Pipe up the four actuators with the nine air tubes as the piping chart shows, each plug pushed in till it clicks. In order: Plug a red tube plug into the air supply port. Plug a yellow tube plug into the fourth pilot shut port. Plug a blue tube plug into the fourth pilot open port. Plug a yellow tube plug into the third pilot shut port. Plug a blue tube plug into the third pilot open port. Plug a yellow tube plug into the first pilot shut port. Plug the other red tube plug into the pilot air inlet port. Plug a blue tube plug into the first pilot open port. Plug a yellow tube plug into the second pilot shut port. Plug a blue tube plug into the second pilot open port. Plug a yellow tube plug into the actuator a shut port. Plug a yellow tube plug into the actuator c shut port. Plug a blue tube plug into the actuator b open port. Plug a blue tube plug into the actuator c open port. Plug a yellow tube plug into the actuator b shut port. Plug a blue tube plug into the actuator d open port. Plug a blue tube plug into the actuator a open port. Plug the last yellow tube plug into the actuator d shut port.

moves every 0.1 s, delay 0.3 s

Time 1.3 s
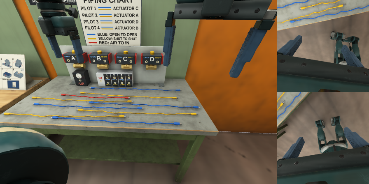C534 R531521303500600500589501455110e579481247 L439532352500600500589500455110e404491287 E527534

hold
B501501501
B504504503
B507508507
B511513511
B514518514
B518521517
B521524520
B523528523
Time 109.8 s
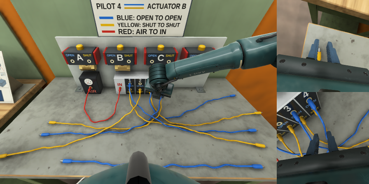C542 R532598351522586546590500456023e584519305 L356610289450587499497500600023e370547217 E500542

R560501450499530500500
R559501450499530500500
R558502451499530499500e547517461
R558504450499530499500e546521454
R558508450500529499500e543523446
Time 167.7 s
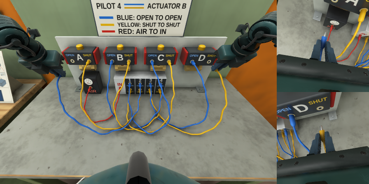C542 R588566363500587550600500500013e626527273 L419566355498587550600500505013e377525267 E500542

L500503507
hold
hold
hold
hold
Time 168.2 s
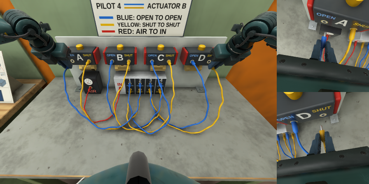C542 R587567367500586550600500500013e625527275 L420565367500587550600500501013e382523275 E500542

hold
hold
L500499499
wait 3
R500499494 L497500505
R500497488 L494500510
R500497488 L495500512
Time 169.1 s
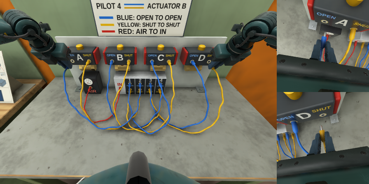C542 R587567367500586550600500500013e625527275 L420565367500587550600500501013e382523275 E500542

R501498492 L497500512
R500500499 L499500511
R500501506 L500500509
R500503511 L500499507
R500503512 L500499506
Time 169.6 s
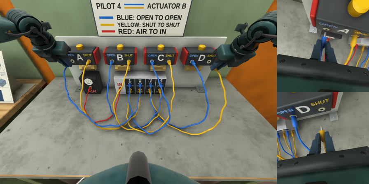C542 R587565362500586551600500500013e627527272 L418565372500587550600500501013e383523278 E500542

R500502507 L500500504
R500501503
hold
hold
R503500505 L500500507
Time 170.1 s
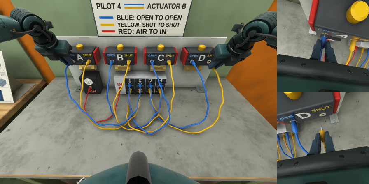C542 R588567367500586550600500500013e625527275 L418565374500587549600500501013e385523280 E500542

R507500510 L500500511
R507501513 L500500513
R505501513 L500500514
R502501512 L500500511
R500501511 L499500509
R500502510 L499500504
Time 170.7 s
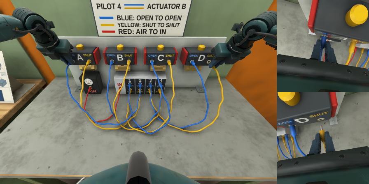C542 R590566370500586551600500500013e624527277 L418565377500588548600500501013e387523283 E500542

R500502508 L499500499
R500501505 L500500498
hold
L500499499
hold
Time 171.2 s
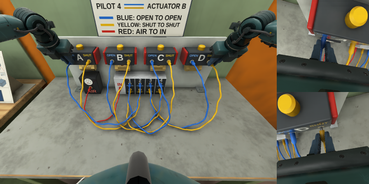C542 R590567375500587550600500500013e622527280 L418565377500587549600500501013e387523282 E500542

L500499499500500500510
R500501502 L500500500
R500501504 L500500500
L500497498
L500492494
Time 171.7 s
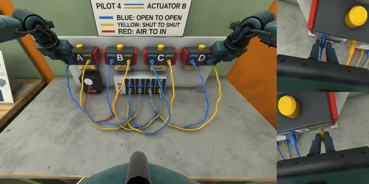C542 R590567375500586550600500500013e621527280 L418565376500587550600500501022e386523282 E500542

L496489485499497500500
L491490475498494500500
L483497464496489500500e484497476
L476506455494483499500
L469517448491478498500
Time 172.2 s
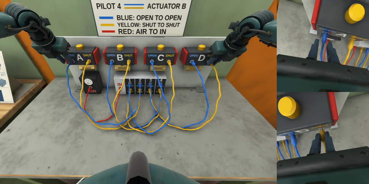C542 R590567376500587550600500500013e621527281 L417562372498587549600500504023e385523279 E500542

L464525443490475498500
L462528440490474497500
L464528440491475496500
L469526446492479496500
L474523455494484497500
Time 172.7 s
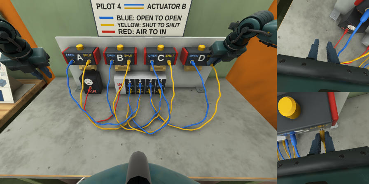C542 R590567376500587550600500500013e621527281 L402568345486593535592500538023e375526263 E500542

L481517468496490498500
L488512480498494499500
L495506491
hold
L500501500499500500500
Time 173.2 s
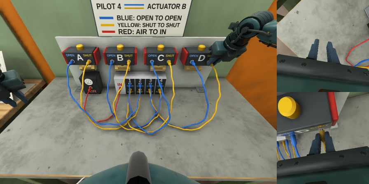C542 R590567376500587550600500500013e621527281 L389580321483596521577499564023e368537243 E500542

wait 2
R500500502
L500500501
hold
L500500501
hold
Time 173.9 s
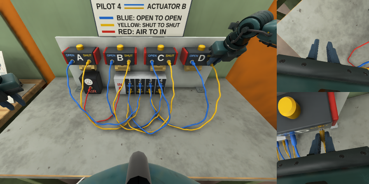C542 R590567376500587550600500500013e621527281 L388581320483597520576500565023e368538241 E500542

hold
R500500507
R500500511
R500500514
R500501515
R500501513
R500501512
R500501507 L500502503
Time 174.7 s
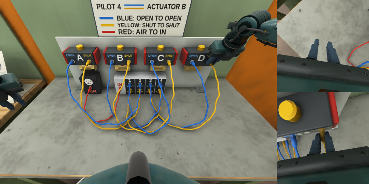C542 R590567378500587548600500500013e619527283 L388580320483596520576500565023e368538241 E500542

R500501502
R500501501
hold
hold
R499500502501500500510
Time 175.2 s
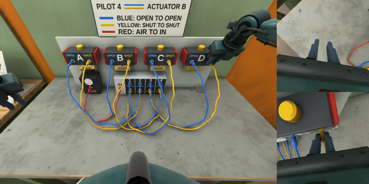C542 R590567377500587549600500500013e620527283 L388581320483596520576500565023e368538241 E500542

hold
R500500501
hold
hold
R500496497e501495497
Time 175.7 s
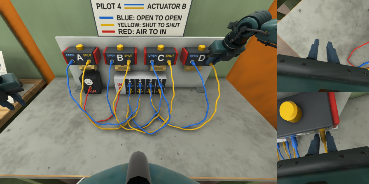C542 R590567377500586550600500500023e620527282 L388581320483597520576500565023e368538241 E500542

R500491493
R503487485499502500500
R507489476497505500500
R513495465496511501500
R519504456494516501500
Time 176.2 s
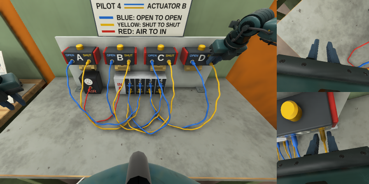C542 R590565376500586551600500500023e621526281 L388581320483597520576500565023e368538241 E500542

R526514448492521501500
R530522444490525502500
R531526441490526504500
R530526441491525504500
R527524446492521504500
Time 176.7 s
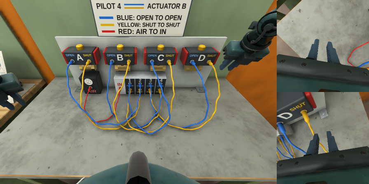C542 R598565356510590542597500477023e628527269 L388581320483597520576500565023e368538241 E500542

R522522454494517503500
R516517467496511502500
R510512479497506501500
R505506490
hold
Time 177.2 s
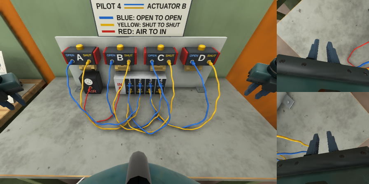C542 R613577327517596523580501440023e636536249 L388581320483597520576500565023e368538241 E500542

hold
hold
hold
hold
hold
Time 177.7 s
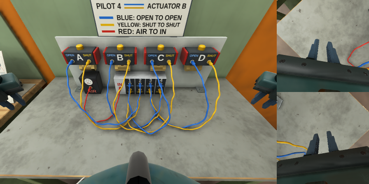C542 R615580322517597520577500436023e637538244 L388581320483597520576500565023e368538241 E500542

hold
hold
hold
hold
hold
